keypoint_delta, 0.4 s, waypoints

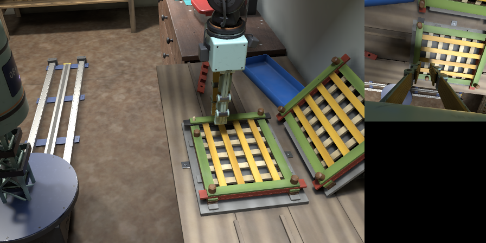R 99 621 811, 0 100 0, 14 0 -99, 32. Camera 706, 0 63 78, 100 1 0

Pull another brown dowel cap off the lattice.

R616502552502499500502499500
